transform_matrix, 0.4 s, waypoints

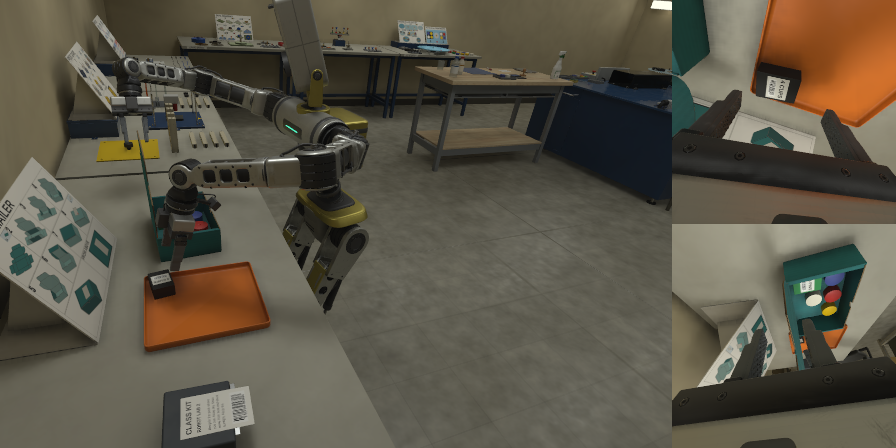R 516 -236 246, 8 49 -87, -99 13 -2, 44. L 546 219 114, 26 -5 -96, 7 100 -3, 96. Base. Camera 708 1100 708, -51 -70 -50, -83 54 9
right matrix: -0.103 -0.991 0.084 0.516 -0.862 0.131 0.490 -0.236 -0.497 -0.022 -0.867 0.246; gripper: 0.044
left matrix: -0.962 0.073 0.261 0.546 0.063 0.997 -0.047 0.219 -0.264 -0.029 -0.964 0.114; gripper: 0.096
base: 0.000 0.000 0.000

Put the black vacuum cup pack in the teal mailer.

right matrix: -0.103 -0.991 0.084 0.517 -0.861 0.131 0.491 -0.236 -0.498 -0.022 -0.867 0.246
left matrix: -0.984 0.010 0.176 0.573 0.009 1.000 -0.007 0.205 -0.176 -0.005 -0.984 0.105
